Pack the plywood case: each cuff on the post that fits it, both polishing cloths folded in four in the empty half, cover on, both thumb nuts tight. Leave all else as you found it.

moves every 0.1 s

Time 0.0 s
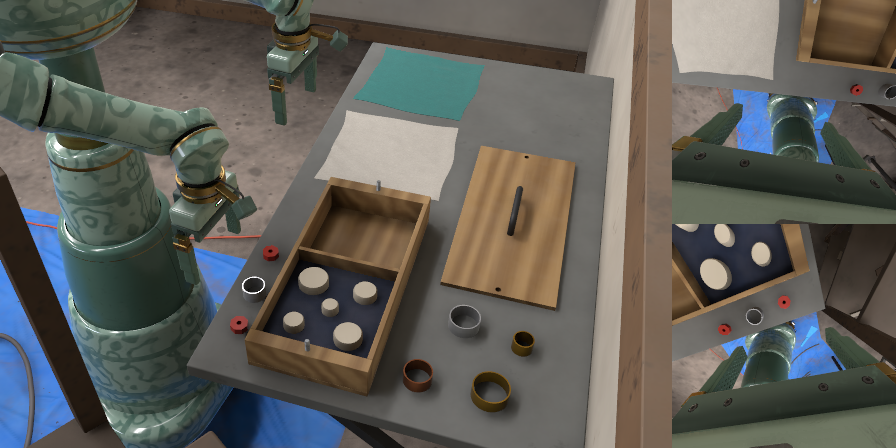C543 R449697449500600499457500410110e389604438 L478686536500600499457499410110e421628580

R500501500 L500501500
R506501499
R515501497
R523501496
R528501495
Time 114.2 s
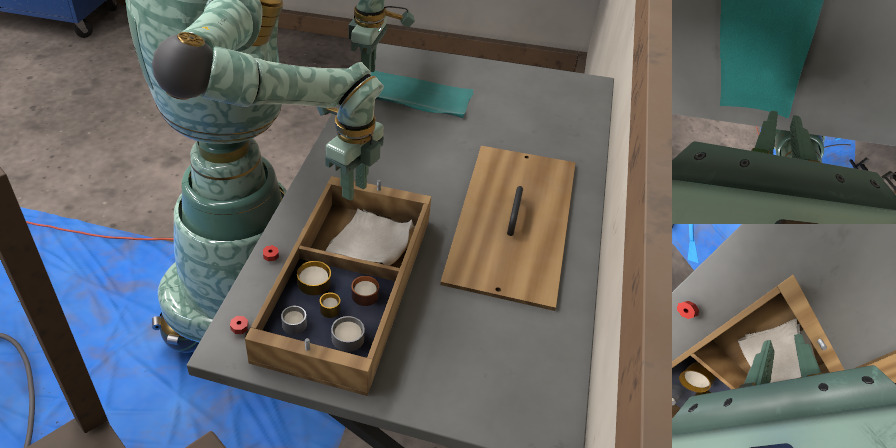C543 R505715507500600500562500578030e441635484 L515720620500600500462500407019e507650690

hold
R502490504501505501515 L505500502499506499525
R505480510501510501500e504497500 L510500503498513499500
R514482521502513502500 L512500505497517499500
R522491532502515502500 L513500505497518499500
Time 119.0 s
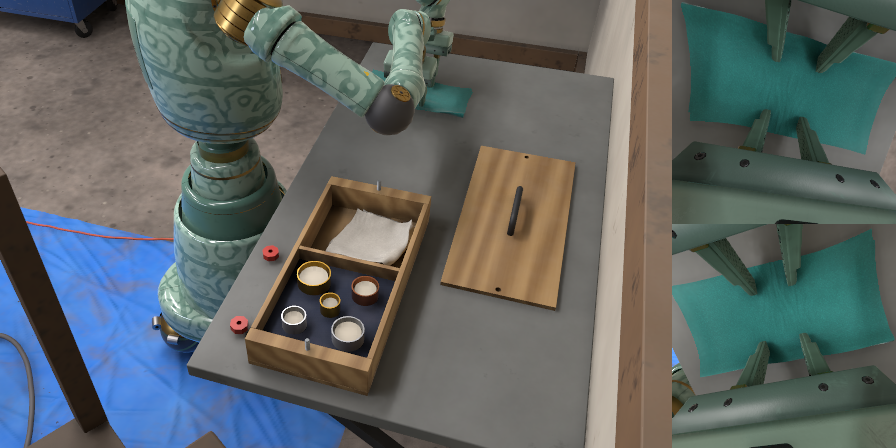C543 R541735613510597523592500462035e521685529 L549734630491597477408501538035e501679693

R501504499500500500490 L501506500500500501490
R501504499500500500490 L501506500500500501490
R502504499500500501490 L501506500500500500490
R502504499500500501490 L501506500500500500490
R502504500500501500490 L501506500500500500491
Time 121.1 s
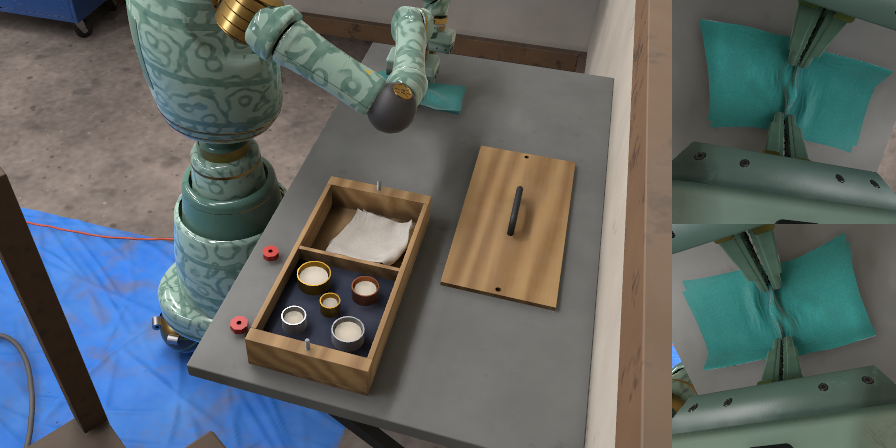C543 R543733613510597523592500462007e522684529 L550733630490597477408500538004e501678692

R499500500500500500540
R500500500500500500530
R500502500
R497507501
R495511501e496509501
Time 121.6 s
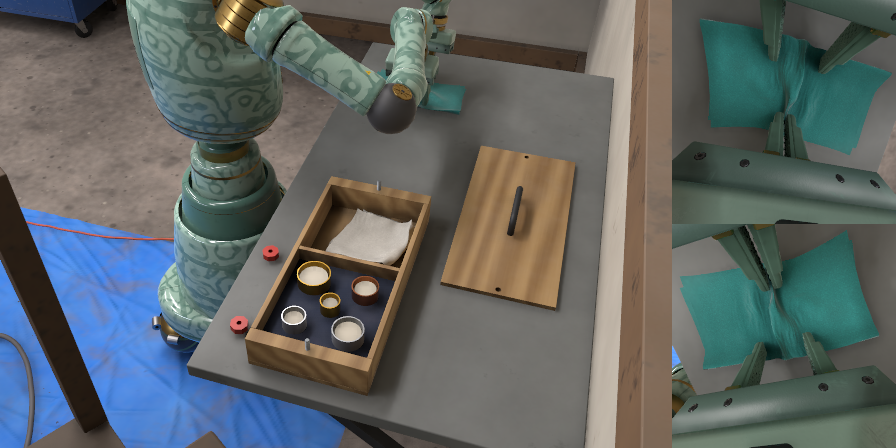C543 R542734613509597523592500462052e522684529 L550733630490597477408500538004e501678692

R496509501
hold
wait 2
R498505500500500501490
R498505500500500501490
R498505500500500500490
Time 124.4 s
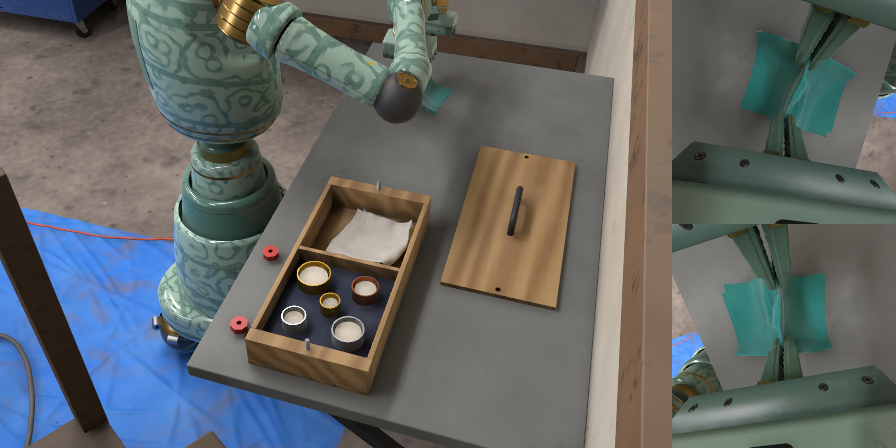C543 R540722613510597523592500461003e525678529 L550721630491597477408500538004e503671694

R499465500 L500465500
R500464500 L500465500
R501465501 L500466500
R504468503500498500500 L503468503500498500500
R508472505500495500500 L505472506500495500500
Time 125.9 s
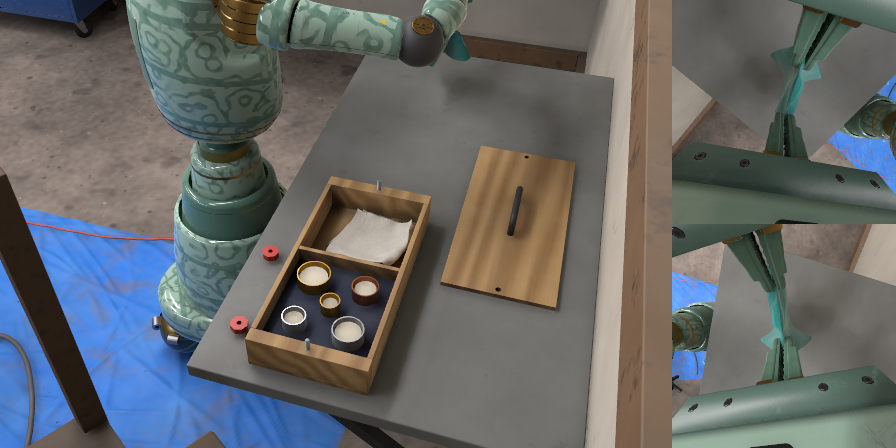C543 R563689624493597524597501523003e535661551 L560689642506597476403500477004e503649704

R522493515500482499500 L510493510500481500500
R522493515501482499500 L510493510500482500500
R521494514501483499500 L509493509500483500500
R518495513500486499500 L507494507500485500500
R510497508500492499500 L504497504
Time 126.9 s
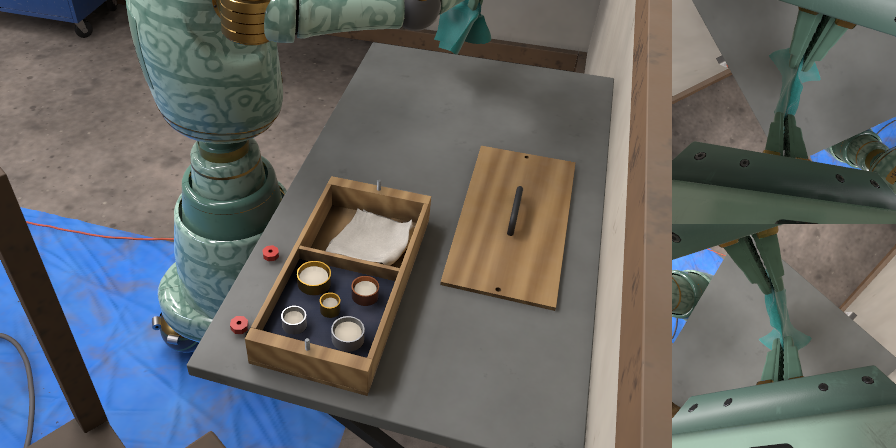C543 R575685632486597521584500554003e535654571 L565685647514597479416500446004e502645705

B501499495
B502496486
B503493474
B504490464
B505487455
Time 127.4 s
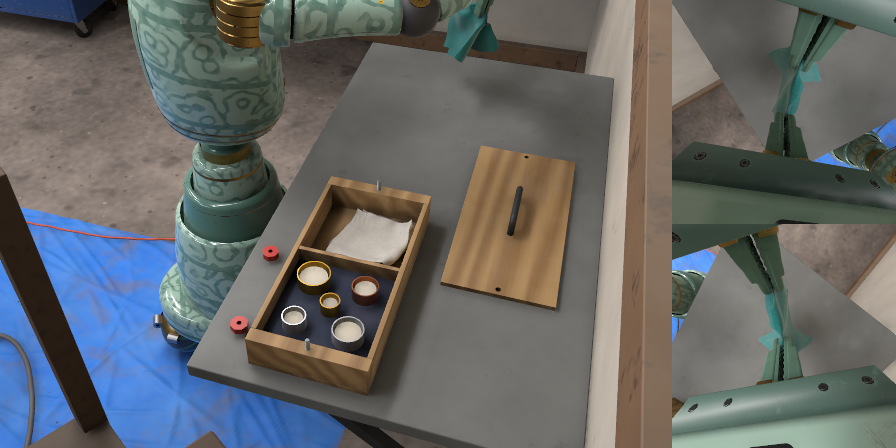C543 R578685620488597522587500549003e533654561 L569685636513597478413500451004e510645698

B506485446
B507483438
B507481431
B508479426
B508478422
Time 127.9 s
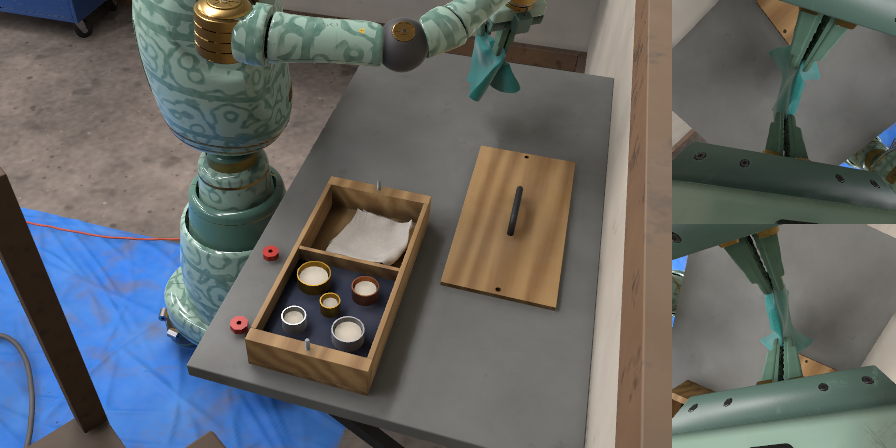C543 R581685576493597524596500527003e524654530 L576685594507597476404500473004e532645668

L499500500 B508477419
B508477418
B509477417
B509477419
B508478423
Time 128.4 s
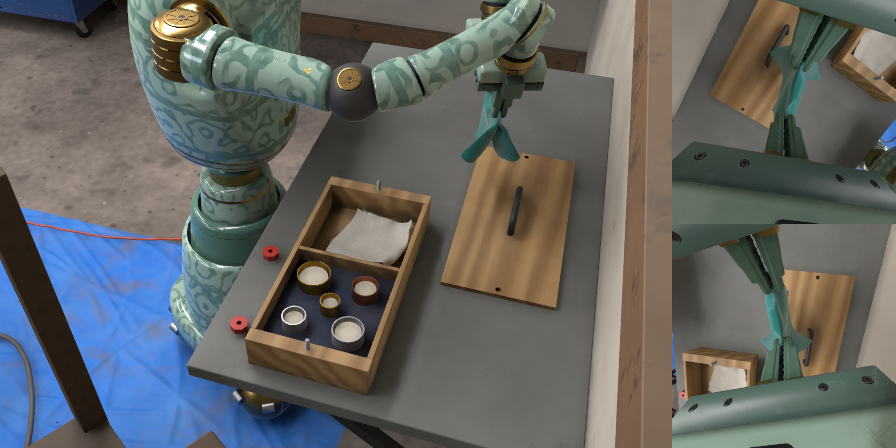C543 R569685521500597525600500498003e501654493 L569685539500597475400500502004e550645623

L499500501500500500500 B507479426
B507481432
B507483439
B506485447
B505488455
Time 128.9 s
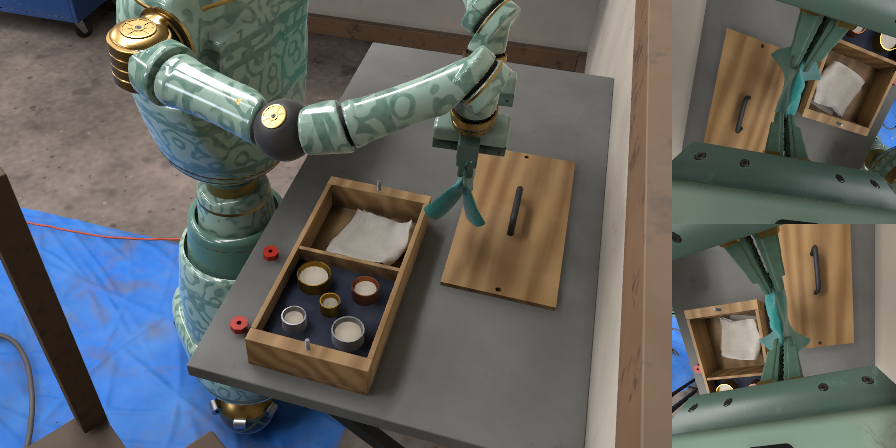C543 R548685481506597525597500474003e475655470 L553685498494597476403500526004e553644584

B504491466
R500500502499500500500 B503493476
B502496486
hold
hold
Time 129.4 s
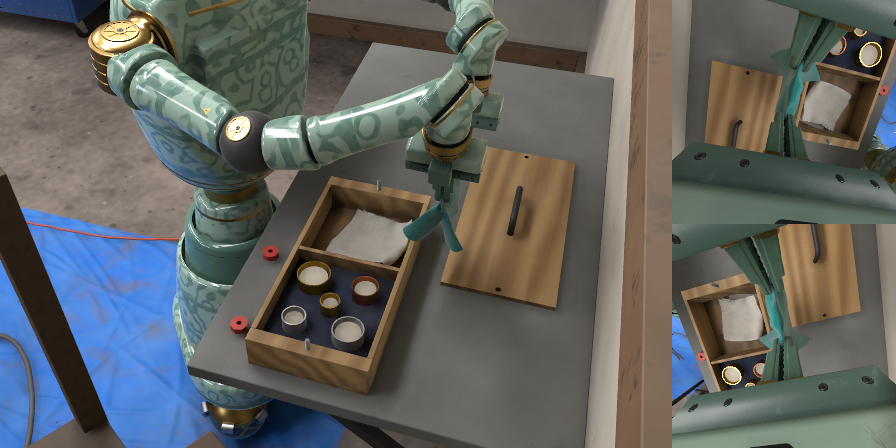C543 R539685469508597523594500466003e466654464 L545685486492597476406500534004e553644571

hold
hold
hold
hold
hold
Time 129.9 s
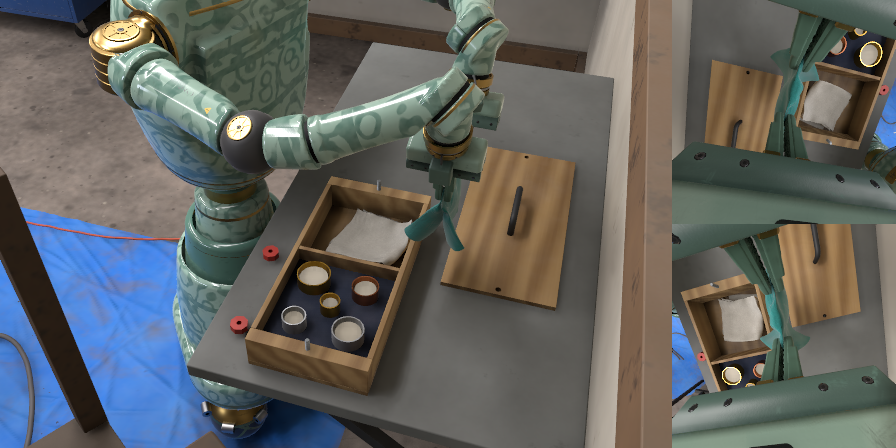C543 R539685469508597523594500466003e466654464 L545685486492597476406500533004e553644571

hold
hold
hold
R498513503 L498513503
R495526506500499500500 L495526507500499500500
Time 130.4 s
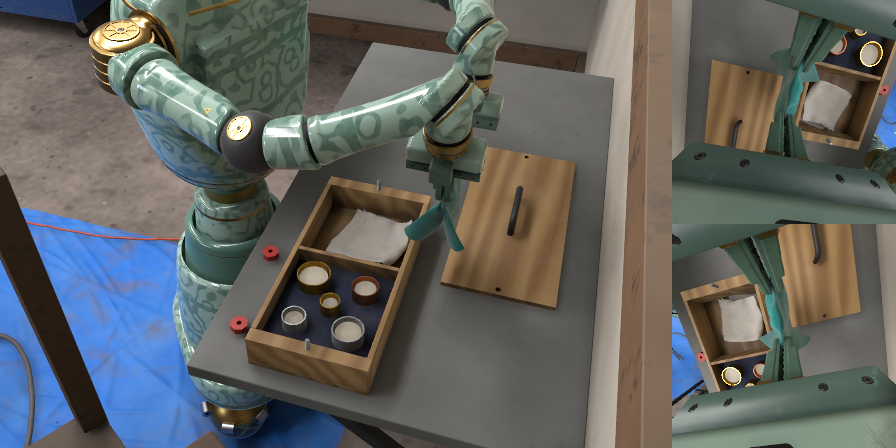C543 R539687469508597523594500467003e466656464 L545686487492597476406500533004e553645572

R490531508 L490532509
R485528508501499500500 L485528509500499500500
R479523508 L479523509
R475519508 L475519509
R474517508500500500500 L474517508
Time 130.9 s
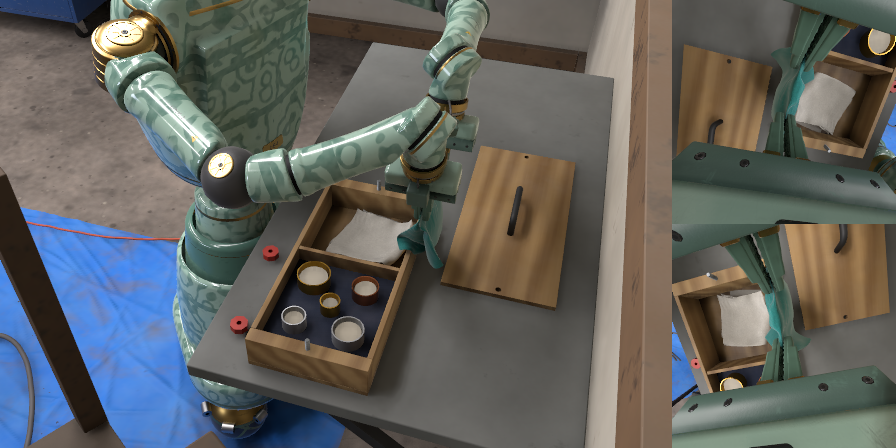C543 R531700474508597524595500468003e456668458 L537700491492597476405501532004e556653576

R474517509 L474518508
R474518509 L474518509
R474518508 L474517509
R475517508 L475518508
R475517508 L475518508
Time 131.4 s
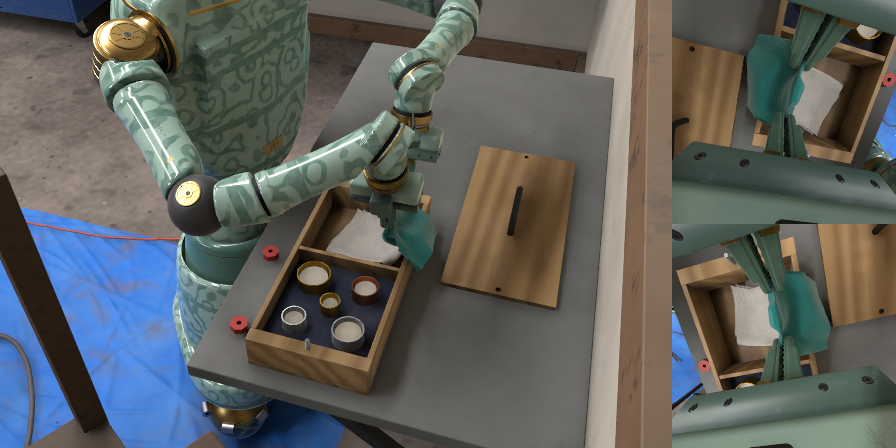C543 R518709478509597524595499468003e444676453 L524709496492597476405501532004e556657576

R476518508 L475518508
R477518507 L476517508
R477517507e481514498 L477517507
R477517507 L478517507
R480516506 L480516506
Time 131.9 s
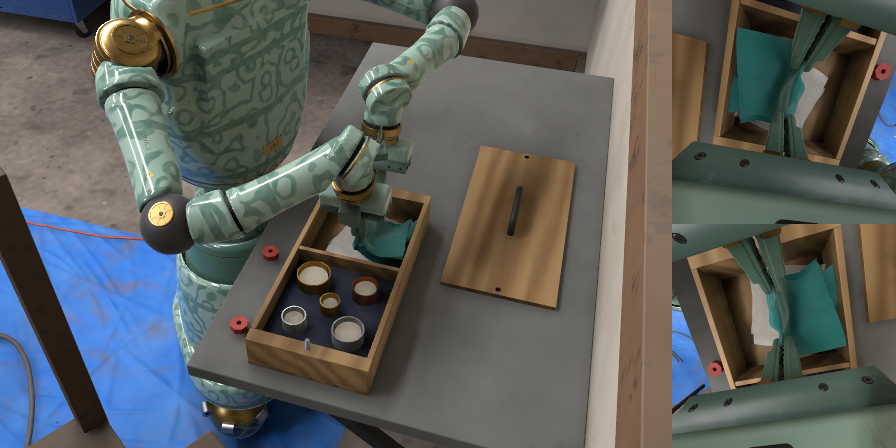C543 R505718482509597524595500468003e433683451 L511718500492597476405500532004e554662575

R483514506 L483515506
R485514505 L485514506
R485514505 L485514505
R485514505 L485513505
R486512505 L486512505
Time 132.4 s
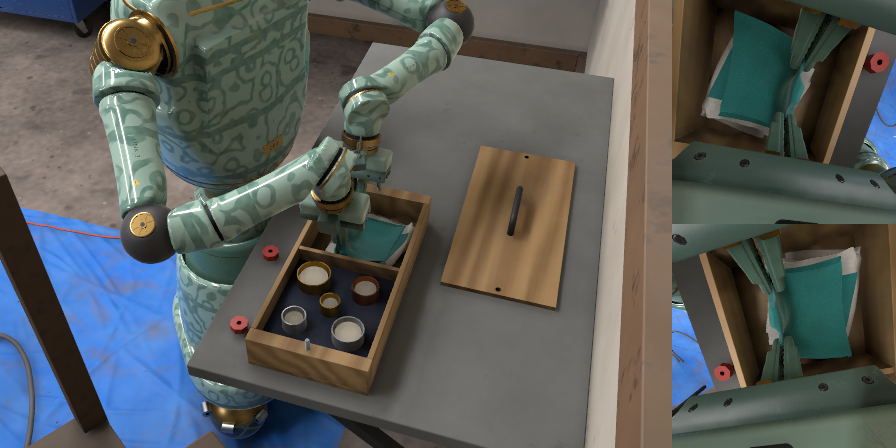C543 R497725485508597524595500468003e425688451 L503725503492597476405500532004e552666573

R492508503 L491508503
hold
R500501500
hold
hold
hold
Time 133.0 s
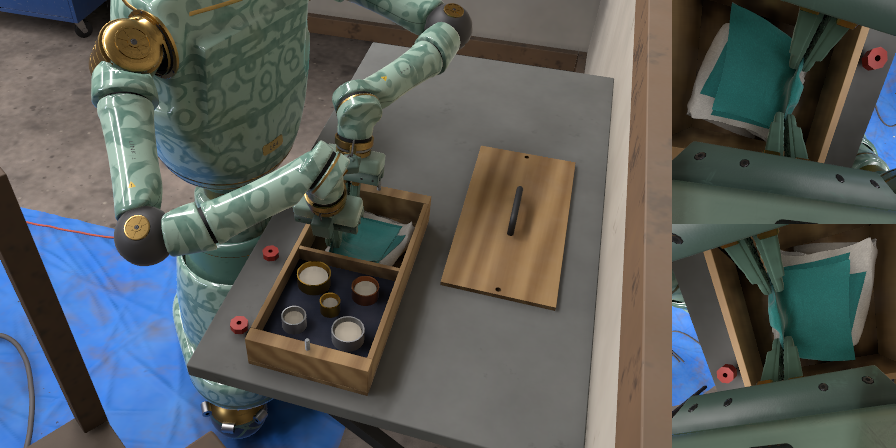C543 R495727486508597524595500468003e423689451 L501727503492597476405500532004e552667572

hold
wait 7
R499500500500500500517 L500501500500500500516
L500500500
hold
R500498501 L500498501
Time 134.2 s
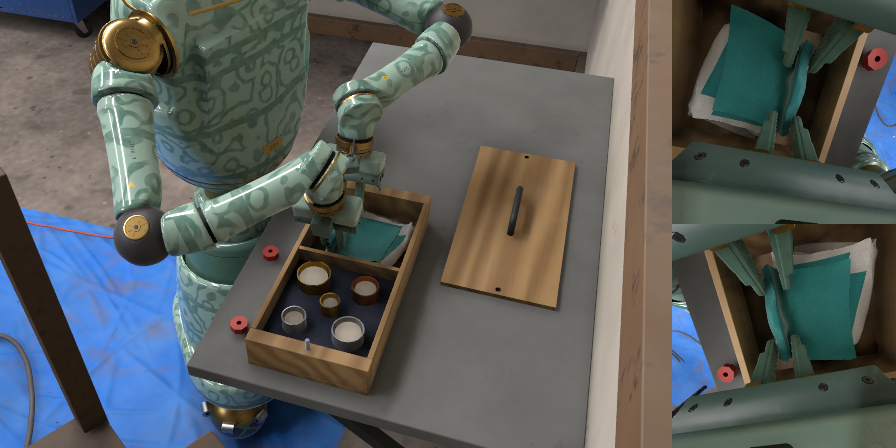C543 R495727486508597524595500468020e423688451 L501726503492597476405500532020e552667572

R500487501 L500487501
R500475501 L500475500
R500469500 L499469500
R499472500 L499472500
R500483500 L499483500
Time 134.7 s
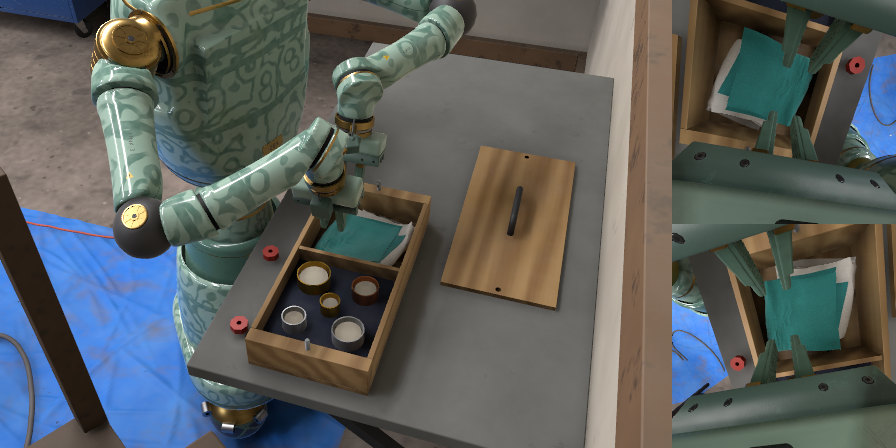C543 R495715486508597524595500468020e425680448 L501714503492597476405500532020e553659572

hold
hold
hold
B500500499
B498498492
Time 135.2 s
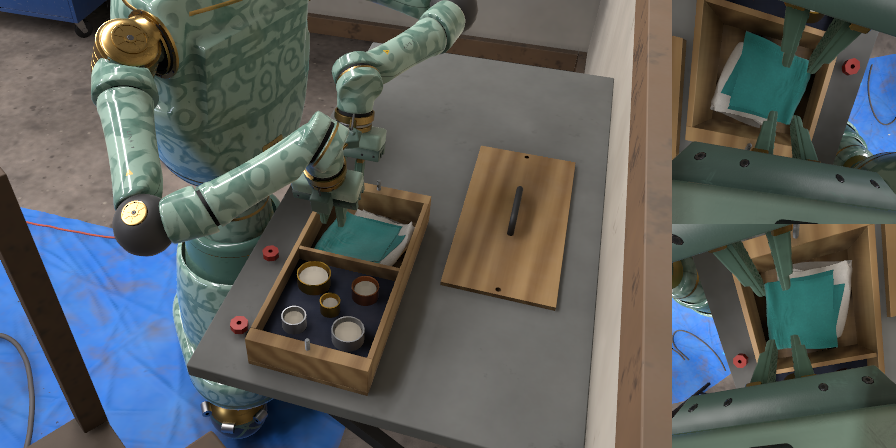C543 R495713486508597524595500468020e425679447 L501713503492597476405500532020e553657571

B495496479
B492493463
L498500500 B489491449
R498500500 B486489438
B484488431
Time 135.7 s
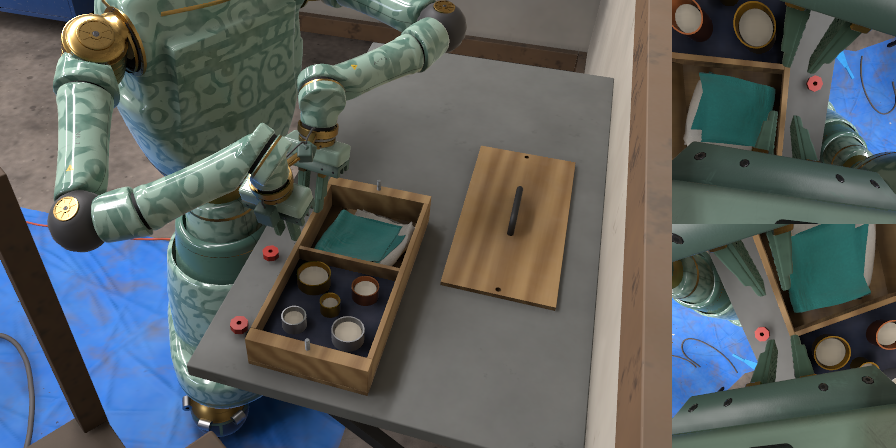C543 R475713478511597523589500455020e401679450 L484713494489597478411500545020e545657555

B484487427
B484487427
B484488431
B485489437
B488490448
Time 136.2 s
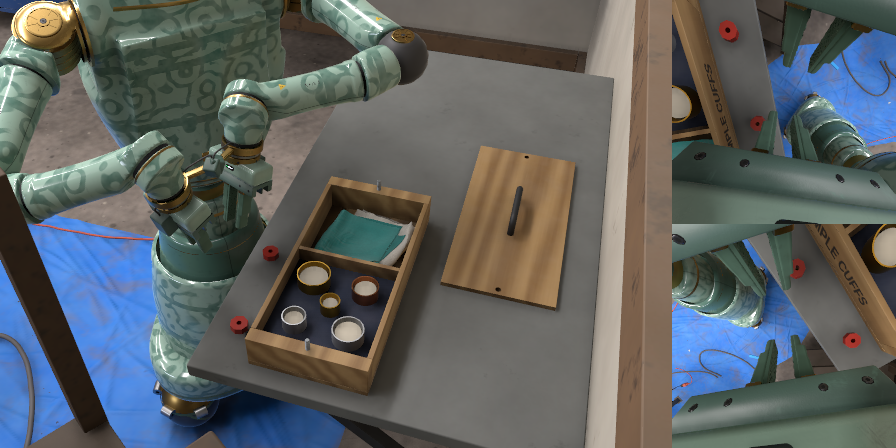C543 R438713472517597519575500433020e359679464 L451713485484597481425500566020e525657528

B492492462
B495495476
hold
hold
hold
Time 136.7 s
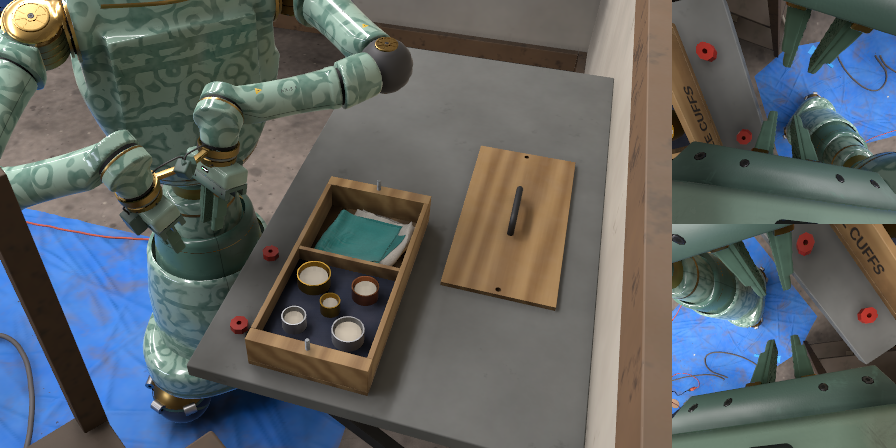C543 R427713472518597518569500428020e347679470 L441713484482597482431500572020e518657521

hold
hold
hold
hold
L513496498501497499530
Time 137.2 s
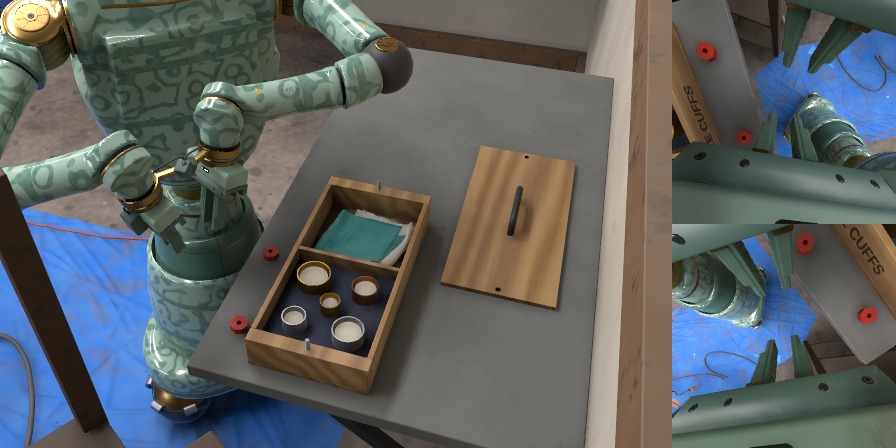C543 R427713472518597518569500428020e347679470 L441713484482597483430500572020e518657521

L527490496503494498500
L538486494504492498500
L544485493505490498500
L546484492505490497500
L546483492505490497500
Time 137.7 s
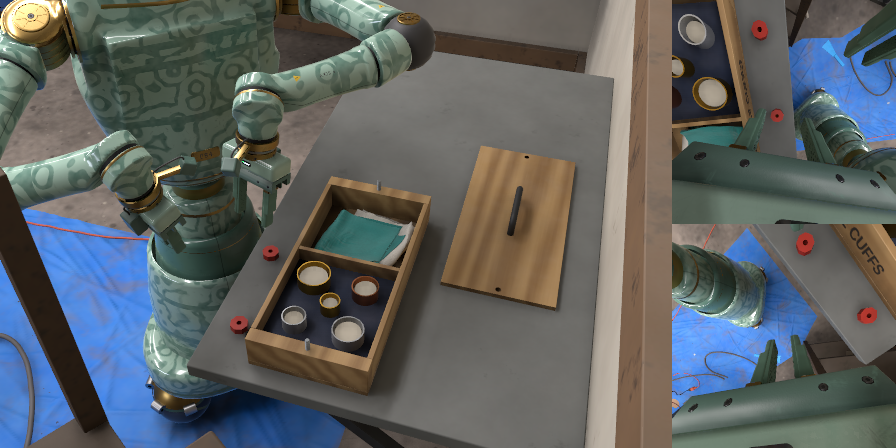C543 R427713472518597518569500428020e347679470 L462705480489599487420499560050e527650527

L547483492505490497500
L547483493505489497500
L546483493505489496500
L546483493505490496500
L546484492505490497500
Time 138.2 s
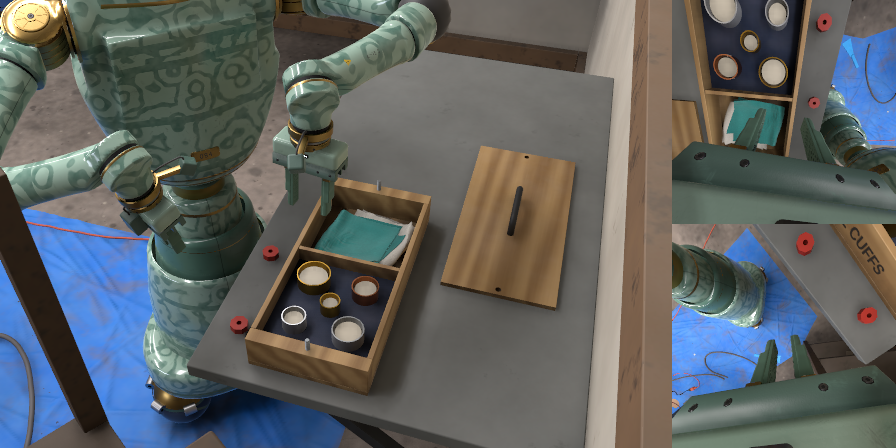C543 R427713472518597518569500428020e347679470 L487695475496600495410498543050e534641535

L544485493504490497500
L538486494504492497500
L530489496503494497500
L516495498502496498500
hold
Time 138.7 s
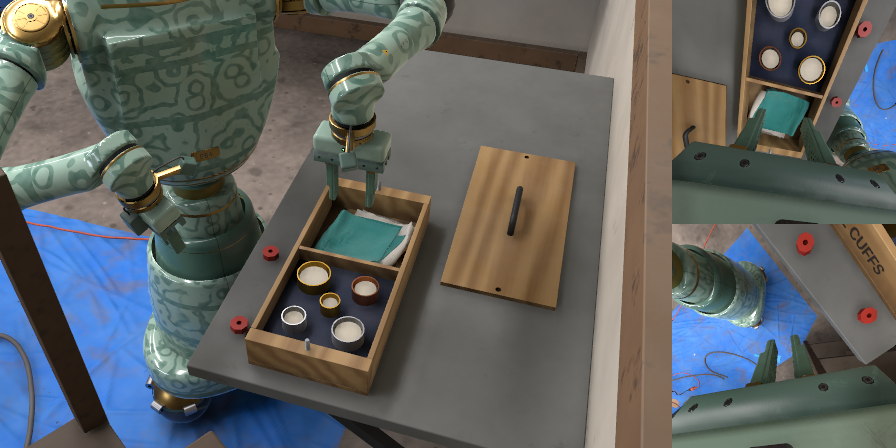C543 R427713472518597518569500428020e347679470 L502690473500600500405500532050e536637537

hold
hold
hold
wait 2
L513505507
L528509514
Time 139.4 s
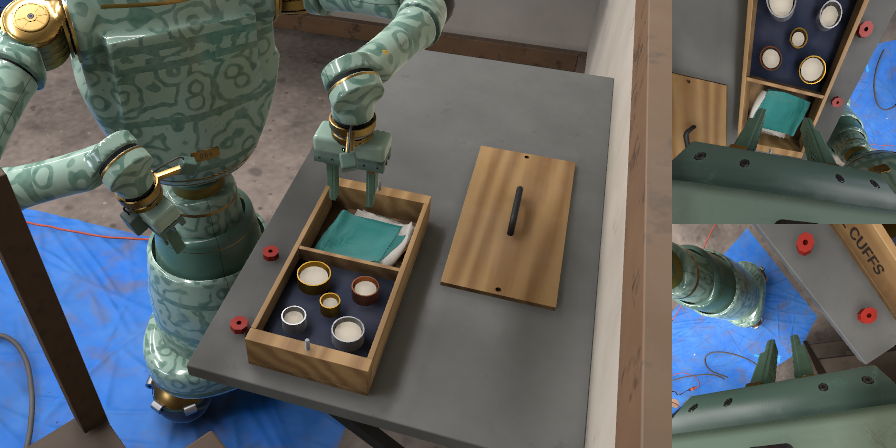C543 R427713472518597518569500428020e347679470 L503690473500600500405500532050e537637538

L539512519
L543513521
L545515522
L545515522
L545514522
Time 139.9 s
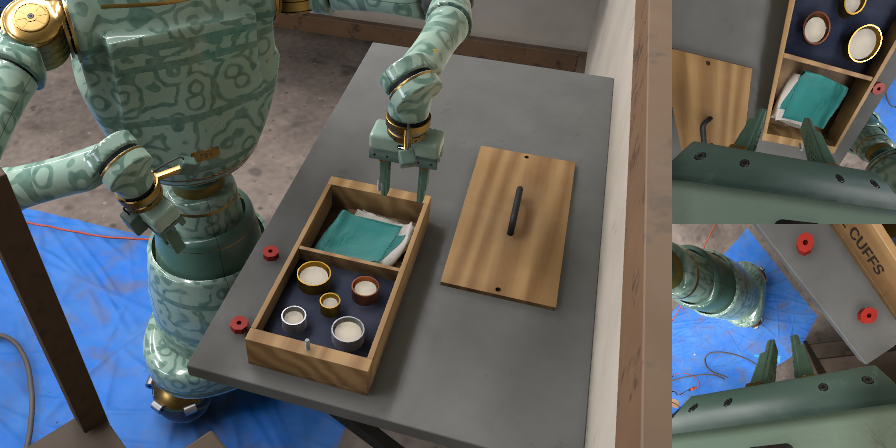C543 R427713472518597518569500428020e347679470 L526697483500600500405500532050e547643553

L545514522
L544514522
L545514522
L545515522
L545515522
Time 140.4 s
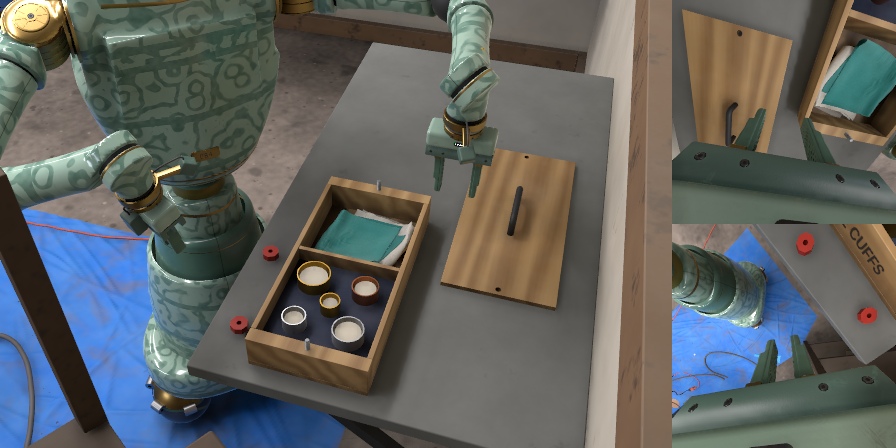C543 R427713472518597518569500428020e347679470 L550704494500600500405500532050e553649567

L545514522
L545514522
L544514522
L543514521
L538512519
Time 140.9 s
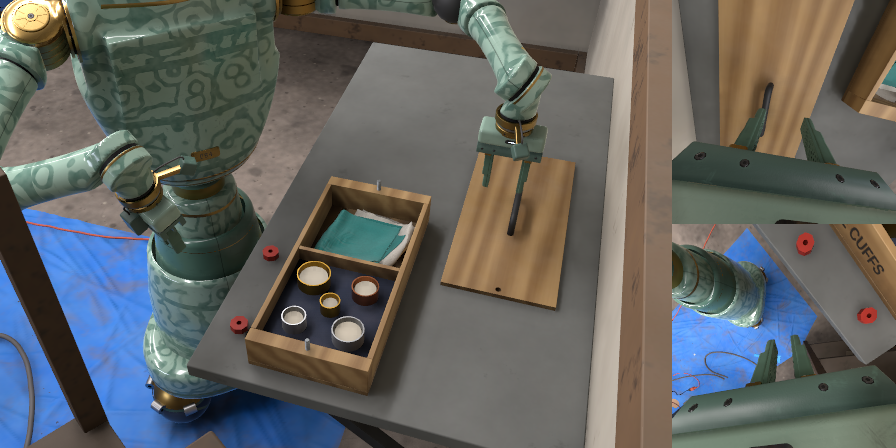C543 R427713472518597518569500428020e347679470 L574711505500600500405500532050e554653575

L530509515
L517505508500499499500
hold
L500501500
hold
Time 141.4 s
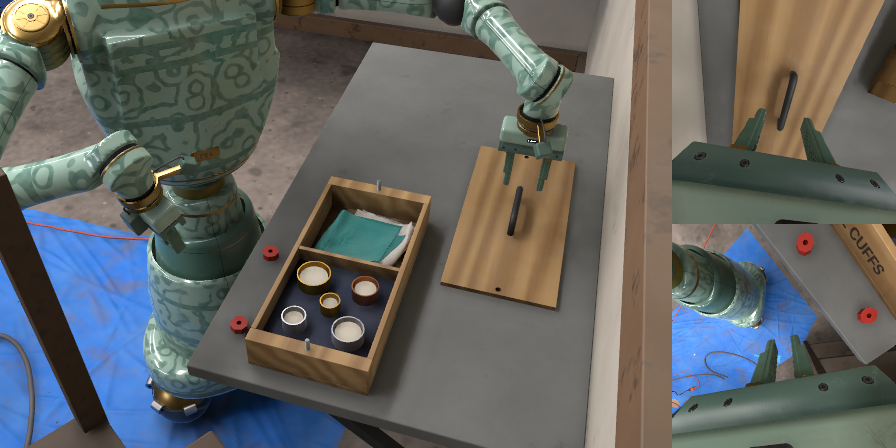C543 R427713472518597518569500428020e347679470 L583713508500600500405500531050e555654576

hold
hold
hold
L498514500500501500500
L497527501
L497533501500501500500
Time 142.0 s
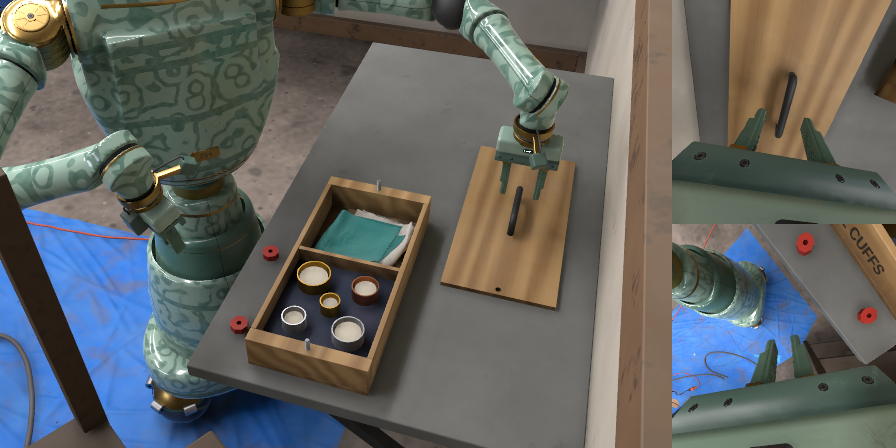C543 R427713472518597518569500428020e347679470 L582721509500600500405500532050e554656575

L498530501
L499528501
L500525501
L500515500
hold
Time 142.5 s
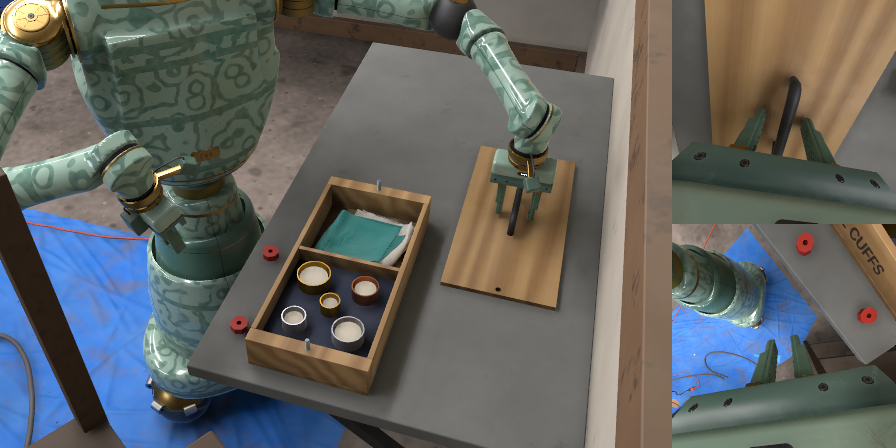C543 R427713472518597518569500428020e347679470 L582732509500600500405500532050e554661574

L500501500
L500501501500500500460
L500501501500500500460
L500500500500500500461
hold
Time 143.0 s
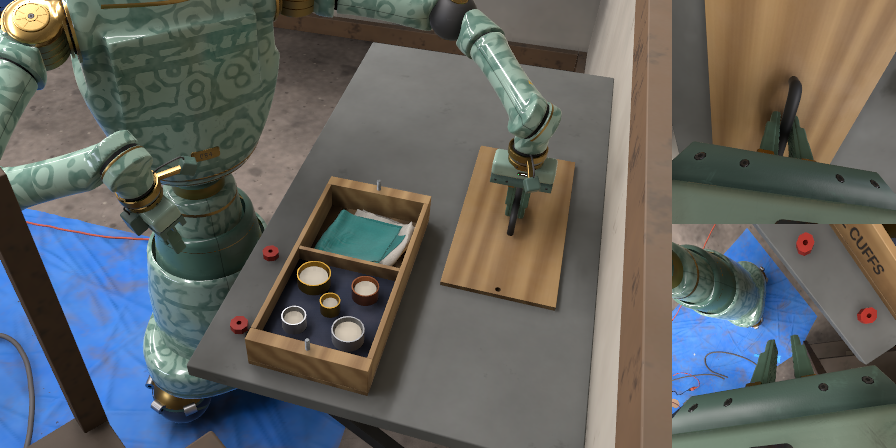C543 R427713472518597518569500428020e347679470 L582732509500600500405500532012e554662574

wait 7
L499499500
hold
hold
hold
L500487500
L500475500
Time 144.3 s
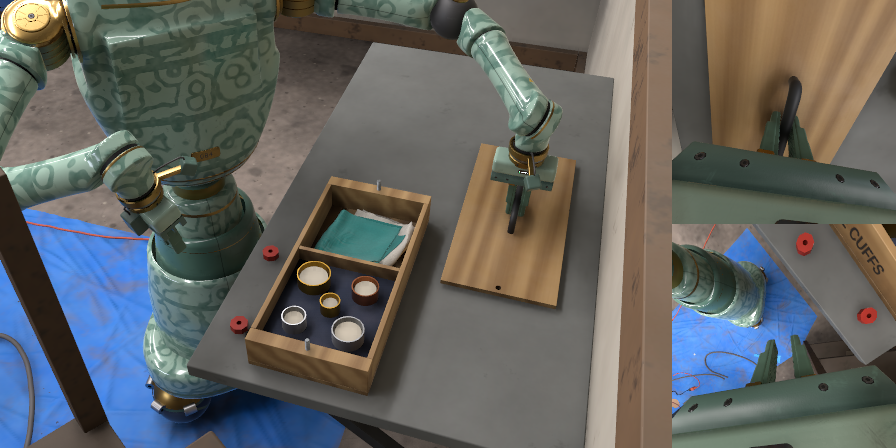C543 R427713472518597518569500428020e347679470 L582729508500600501405500532012e554661574

L499467500
L499463500
L499458500e502481504
L497456499e501480504
L487460493e500483501
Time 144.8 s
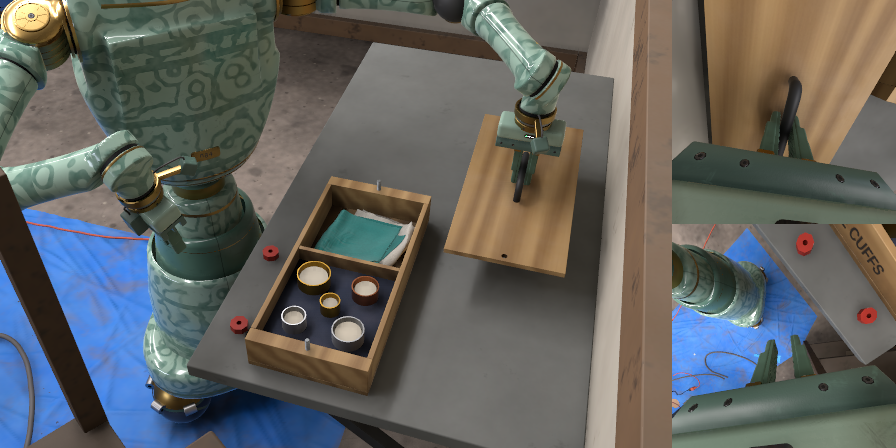C543 R427713472518597518569500428020e347679470 L581708508500600500405500532012e555653576

L476470487
L466484482
L460494479
L457498478
L457499478499501501500
